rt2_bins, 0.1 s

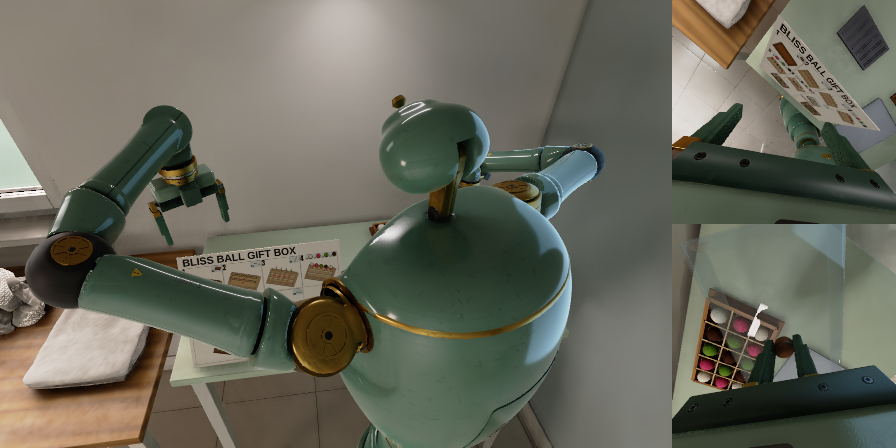R 322 -522 140, 0 0 -100, -98 -19 0, 25. L 425 277 433, 0 0 -100, 0 -100 0, 110. Base. Camera -240 399 891, 65 -46 -61, -60 -80 -3

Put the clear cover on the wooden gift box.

0 140 134 128 128 128 113 220 128 128 128 128 128 128 0 128 128 128
